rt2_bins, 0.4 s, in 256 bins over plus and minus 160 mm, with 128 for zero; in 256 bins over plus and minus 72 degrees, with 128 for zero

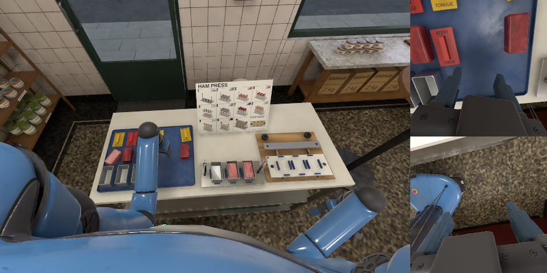R 317 -444 982, 0 0 -100, 23 -97 0, 94. L 446 289 986, 11 -1 -99, -2 -100 0, 57. Base. Camera 99 13 1744, 54 10 -84, 19 -98 0

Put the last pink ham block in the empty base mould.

0 128 128 128 128 128 128 0 120 205 120 128 128 121 100 128 128 128
